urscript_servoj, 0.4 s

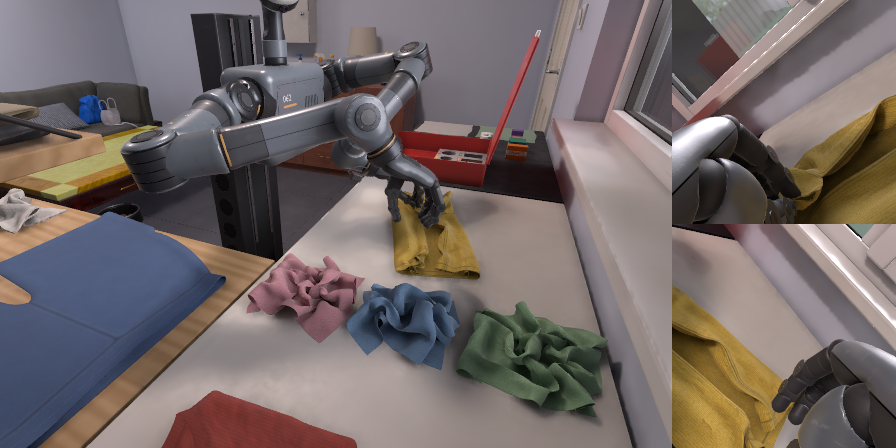R joints 26 79 -18 126 77 -64 18, 542 -245 878, 0 1 -100, 86 51 1, 35, tips 16 21 124, 26 72 125, 6 73 124, -15 73 121. L joints 103 24 -98 107 -129 105 -47, 479 -14 797, 37 18 -91, -81 -42 -42, 0, tips 17 -47 120, 24 -58 125, 6 -54 124, -13 -50 121. Torso joints 493. Base. Camera 726 -876 1199, -43 77 -47, 87 49 0
servoj([0.4546, 1.3863, -0.3173, 2.1971, 1.3424, -1.1222, 0.3162]) # right
rq_move(162) # right
set_thumb([0.016, 0.021, 0.124]) # right
set_index([0.026, 0.072, 0.125]) # right
set_middle([0.006, 0.073, 0.124]) # right
set_ring([-0.015, 0.073, 0.121]) # right
servoj([1.7933, 0.4192, -1.7043, 1.8705, -2.2584, 1.8299, -0.8276]) # left
rq_move(255) # left
set_thumb([0.017, -0.047, 0.120]) # left
set_index([0.024, -0.058, 0.125]) # left
set_middle([0.006, -0.054, 0.124]) # left
set_ring([-0.013, -0.050, 0.121]) # left
set_torso([0.493])
set_base([0.000, 0.000, 0.0000])

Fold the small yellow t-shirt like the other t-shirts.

servoj([0.4567, 1.3855, -0.3185, 2.1964, 1.3423, -1.1239, 0.3164]) # right
servoj([1.8468, 0.4333, -1.7488, 1.9506, -2.2414, 1.7885, -0.7898]) # left
set_thumb([0.022, -0.071, 0.106]) # left
set_index([0.022, -0.037, 0.115]) # left
set_middle([0.006, -0.045, 0.119]) # left
